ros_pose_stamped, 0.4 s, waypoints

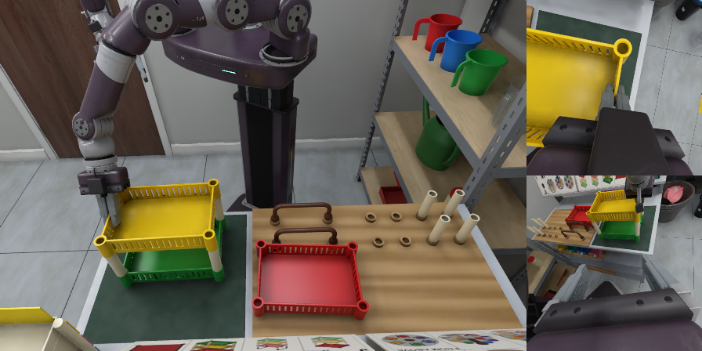R 281 -205 325, 41 70 -59, 82 -56 -10, 94. L 595 23 182, 41 30 -86, 55 -83 -3, 8. Base. Camera 813 590 803, -59 -38 -71, -52 86 -3
right_pose: {position: {x: 0.2811, y: -0.2054, z: 0.3246}, orientation: {x: -0.798, y: -0.396, z: -0.381, w: 0.249}}
right_gripper: {position: 0.0940}
left_pose: {position: {x: 0.5949, y: 0.0227, z: 0.1818}, orientation: {x: -0.924, y: -0.276, z: -0.247, w: 0.090}}
left_gripper: {position: 0.0078}
base: {forward: 0.0000, left: 0.0000, turn_left: 0.000}

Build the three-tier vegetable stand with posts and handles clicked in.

right_pose: {position: {x: 0.2814, y: -0.2055, z: 0.3246}, orientation: {x: -0.798, y: -0.396, z: -0.381, w: 0.248}}
left_pose: {position: {x: 0.5949, y: 0.0227, z: 0.1806}, orientation: {x: -0.925, y: -0.276, z: -0.247, w: 0.091}}
left_gripper: {position: 0.0358}
